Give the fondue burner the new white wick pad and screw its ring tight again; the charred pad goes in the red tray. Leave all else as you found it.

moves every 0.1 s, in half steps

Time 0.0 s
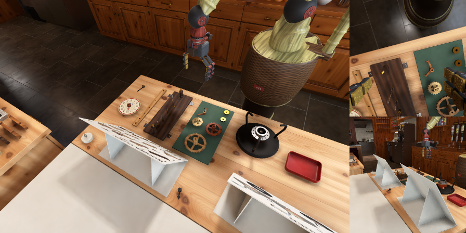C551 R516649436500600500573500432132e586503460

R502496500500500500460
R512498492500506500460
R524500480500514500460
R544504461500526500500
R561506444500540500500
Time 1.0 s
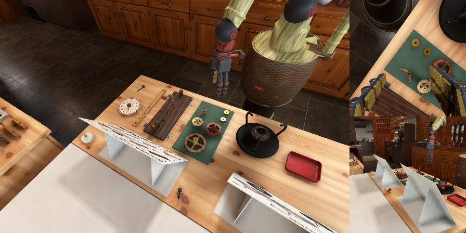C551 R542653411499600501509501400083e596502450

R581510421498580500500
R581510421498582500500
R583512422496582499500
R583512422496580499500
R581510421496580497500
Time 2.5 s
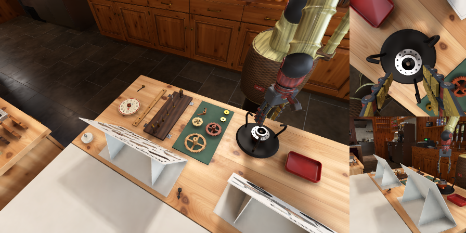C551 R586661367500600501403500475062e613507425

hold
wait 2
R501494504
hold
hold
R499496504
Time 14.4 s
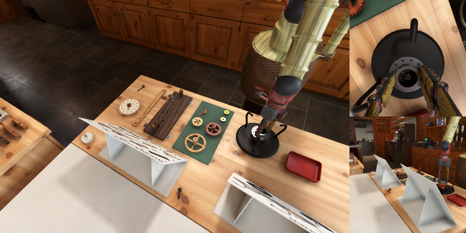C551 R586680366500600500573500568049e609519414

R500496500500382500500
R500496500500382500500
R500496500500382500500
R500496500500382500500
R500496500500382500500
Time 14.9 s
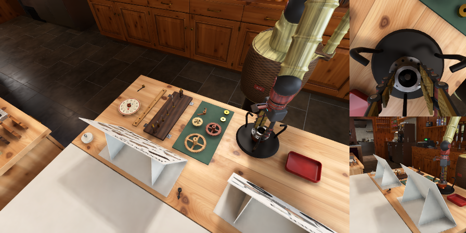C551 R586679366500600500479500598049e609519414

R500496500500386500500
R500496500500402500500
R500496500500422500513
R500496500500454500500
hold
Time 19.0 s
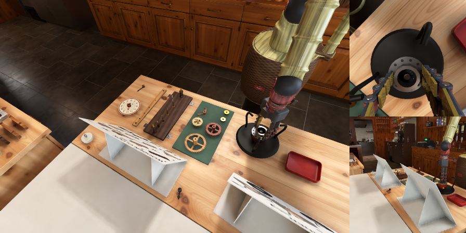C551 R586679365500600500534500406055e609519414

R499496504500500500460
R500496500498500500460
R500496500498500500490
R500496500498500500490
R500496500498496500490
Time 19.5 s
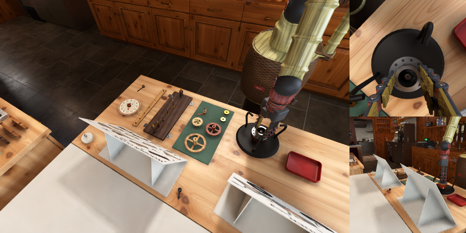C551 R586679366500600500534500406049e609519414

R500496500498472500500
R500496500498444500500
R500496500498416500500
R500496500498396500500
R500496500498386500500
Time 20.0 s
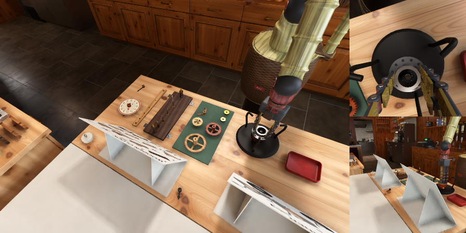C551 R586679366500600500577500437049e609519415

R500496500498384500500
R500496500500384500500
R500496500500382500500
R500496500500382500500
R500496500500384500500
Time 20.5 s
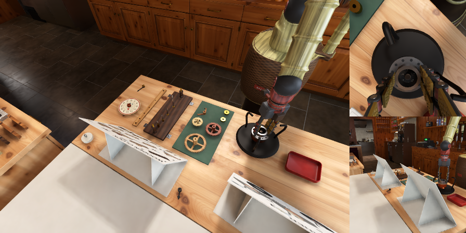C551 R586679366500600500595500533049e609519415

R500496500500384500500
R500496500500384500500
R500496500500382500500
R500496500500382500500
R500496500500384500500
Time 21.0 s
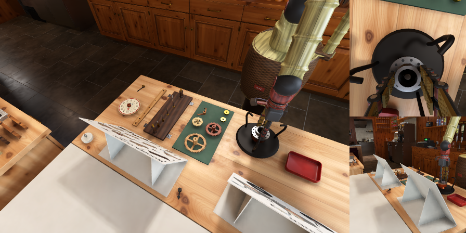C551 R586679366500600500522500598049e609519415

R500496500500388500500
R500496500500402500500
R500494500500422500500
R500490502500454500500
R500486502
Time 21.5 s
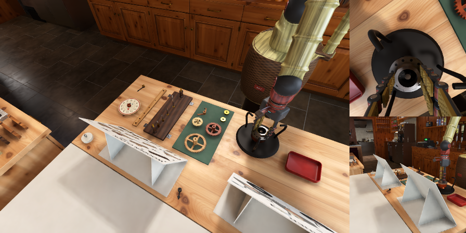C551 R586679365500600500450500587049e609519415

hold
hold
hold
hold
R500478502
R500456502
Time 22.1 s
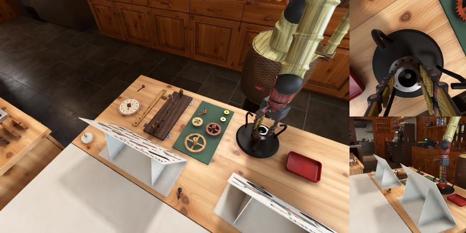C551 R586677365500600500449500586049e609518416

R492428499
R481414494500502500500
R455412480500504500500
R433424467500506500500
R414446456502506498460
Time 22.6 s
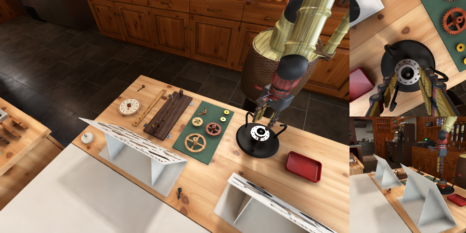C551 R579658361500600499451501587042e610509424

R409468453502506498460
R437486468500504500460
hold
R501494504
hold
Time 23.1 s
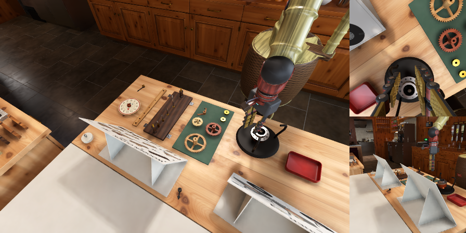C551 R566654354500600500454500589026e605512421

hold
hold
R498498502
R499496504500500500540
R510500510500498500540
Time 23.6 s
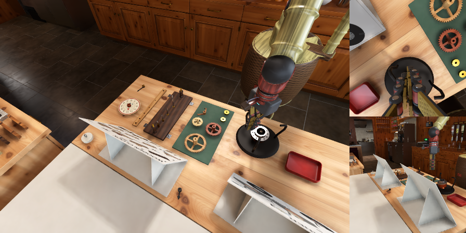C551 R566654354500600500454500589000e605512421

R524504514500498500540
R542514524500494500540
R557520533500492500540
R566524538500490500540
R568524539500490500540
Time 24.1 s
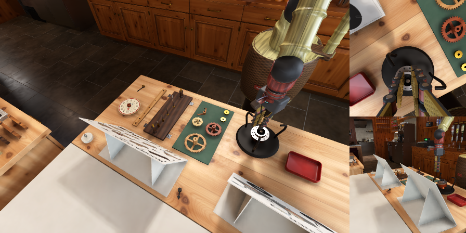C551 R577659360500600500449500586018e610510423

R555518532500492500540
R540514526500494498538
R522506514
hold
hold
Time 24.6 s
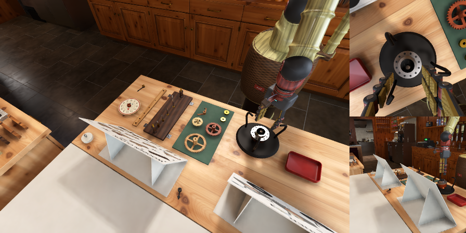C551 R586662365500600500445500583063e613509424

hold
hold
hold
hold
R494510499503502496500
R489524494507504493500
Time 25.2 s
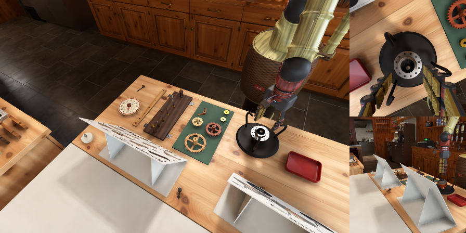C551 R586664365502600501446500584064e612510423

R489546492510506490500
R493558495508506489500
R498558502506504491500
R501544504503502494500
R505530507
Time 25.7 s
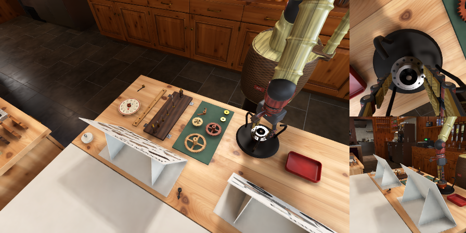C551 R584677364509599508449498586065e605521413

R505520507
R501510504500500500500
R500502502
hold
R500496502500500500460
R500496502500500500460
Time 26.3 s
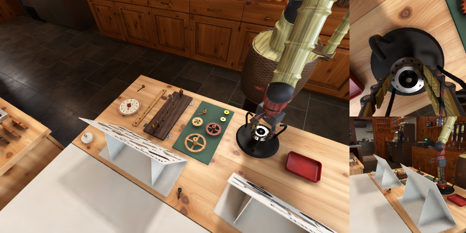C551 R585680364510599509449498586064e604523411

R500496502498500500460
hold
hold
R501496504500500500460
R501496504500500500460
